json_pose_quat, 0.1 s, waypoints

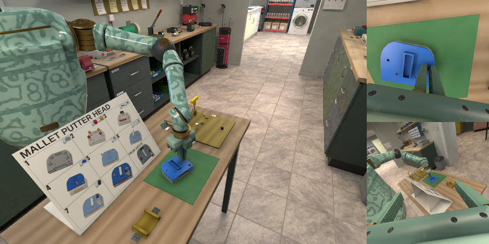R 347 -283 432, 23 94 -26, 95 -28 -14, 110. L 462 375 34, 0 1 -100, -2 100 1, 7. Base. Camera 939 -11 622, -64 53 -56, 65 76 -1
{"right": {"position": [0.347, -0.283, 0.432], "rotation": [0.408, -0.660, -0.443, -0.449], "gripper": 0.110}, "left": {"position": [0.462, 0.375, 0.034], "rotation": [0.000, 0.009, -1.000, -0.003], "gripper": 0.007}, "base": [0.000, 0.000, 0.000]}

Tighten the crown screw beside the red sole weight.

{"right": {"position": [0.347, -0.283, 0.431]}, "left": {"position": [0.462, 0.376, 0.034], "rotation": [0.000, -0.028, -1.000, -0.003]}}
